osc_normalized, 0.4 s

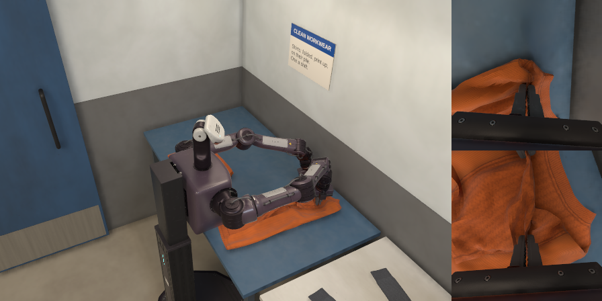R 650 -93 833, 9 15 -98, 91 -41 2, 3. L 719 35 824, 22 -26 -94, 90 -33 30, 3. Base. Camera -459 -1181 2237, 38 72 -58, 88 -48 -1

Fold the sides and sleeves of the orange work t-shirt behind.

[0.001, -0.009, -0.012, 0.000, 0.000, 0.000, 1.00, 0.003, 0.000, -0.018, 0.000, 0.000, 0.000, 0.90, 0.000, 0.000, 0.000]
